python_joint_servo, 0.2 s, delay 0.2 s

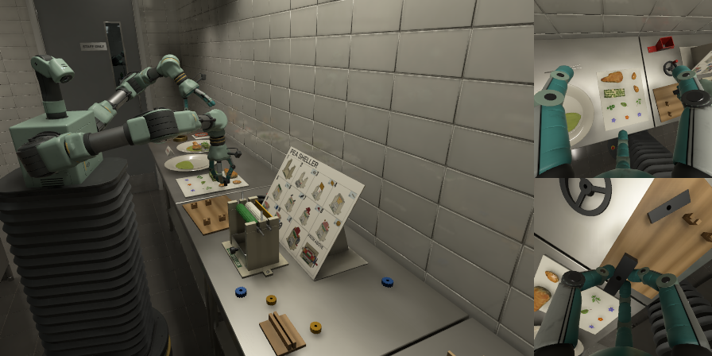R joints 104 5 -109 68 -100 92 9, 582 9 116, 5 1 -100, -92 -40 -5, 17, tips 0 -22 147, 11 9 144, -9 9 144. L joints 135 62 -106 107 -110 93 -34, 526 330 347, 56 -11 -82, 49 -76 44, 142, tips 0 82 147, 71 -41 147, -71 -41 147. Torso joints 392. Base. Camera 560 -1273 618, 15 92 -37, 99 -16 -2
right.servo_j([1.816, 0.080, -1.899, 1.185, -1.749, 1.610, 0.155])
right.gripper.move(0.017)
right.move_thumb(0.000, -0.022, 0.147)
right.move_index(0.011, 0.009, 0.144)
right.move_middle(-0.009, 0.009, 0.144)
left.servo_j([2.356, 1.077, -1.852, 1.864, -1.923, 1.616, -0.589])
left.gripper.move(0.142)
left.move_thumb(0.000, 0.082, 0.147)
left.move_index(0.071, -0.041, 0.147)
left.move_middle(-0.071, -0.041, 0.147)
torso.move(0.392)
base.move(0.000, 0.000, 0.000)

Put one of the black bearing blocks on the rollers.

right.servo_j([1.886, 0.278, -1.884, 1.457, -1.814, 1.557, 0.419])
right.gripper.move(0.002)
right.move_thumb(0.000, -0.010, 0.142)
right.move_index(0.005, 0.002, 0.140)
right.move_middle(-0.003, 0.001, 0.140)
left.servo_j([2.354, 1.078, -1.853, 1.861, -1.923, 1.615, -0.593])
